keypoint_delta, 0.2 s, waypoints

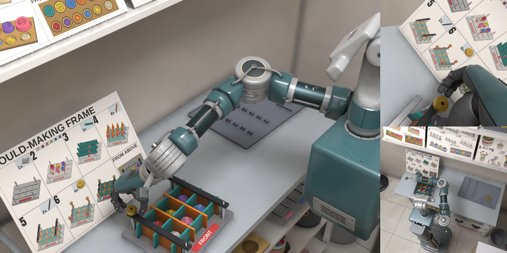R -157 939 868, 2 100 1, -94 1 35, 38, tips 14 20 124, 24 73 125, 6 73 124, -10 40 60, -21 39 54. Base. Camera 1034, 0 61 79, 100 1 0

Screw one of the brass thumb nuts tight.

R499500501509499527493500475t501499501i500501500m500501501r500501503l500501503 B500500500
